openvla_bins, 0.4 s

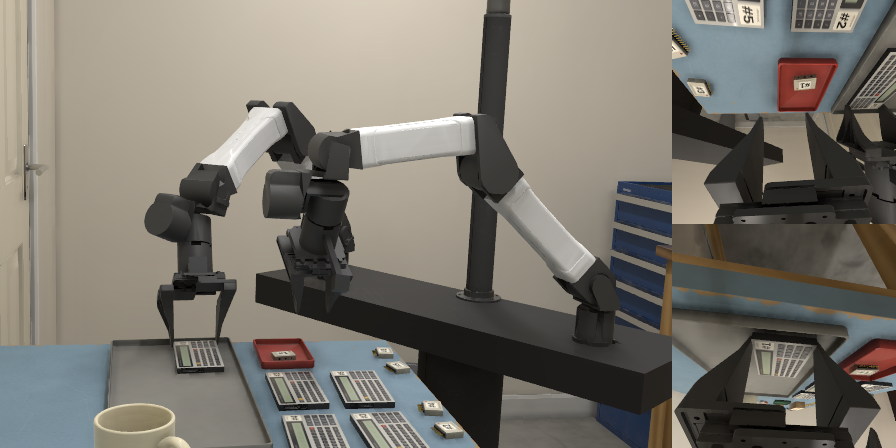R -232 189 1392, 9 94 -34, 97 1 26, 69. L -35 127 1322, -20 78 59, -94 1 -34, 48. Camera 421, 4 -99 -15

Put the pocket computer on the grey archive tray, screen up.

127 129 126 124 127 128 255 128 128 128 128 128 128 163
